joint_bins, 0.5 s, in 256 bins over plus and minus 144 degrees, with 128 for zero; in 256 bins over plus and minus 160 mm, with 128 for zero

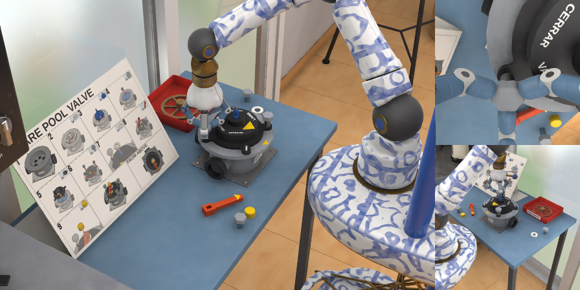R joints 30 42 65 103 -43 65 -128, 495 122 124, 0 -1 -100, -100 3 0, 24, tips 0 -20 130, 18 10 130, -17 9 130. Torso joints 490. Base. Camera -188 1262 1195, 38 -66 -64, -87 -49 0

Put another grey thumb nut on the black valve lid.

128 128 128 128 128 128 128 15 128 128 128 128 128 128 128 128 128 128 128 128 128
